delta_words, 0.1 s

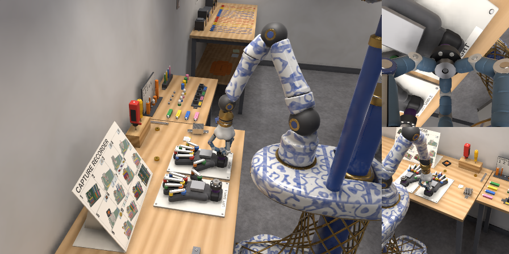R 167 931 1260, -1 100 -1, 98 0 -22, 22, tips 0 -22 132, 17 12 132, -12 7 132. Base. Camera 1013, 1 54 84, 100 -3 0

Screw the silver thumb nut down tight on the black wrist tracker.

R left 1 away 1 cw 7 close 18t500515492i481487485m518490485 B500500500
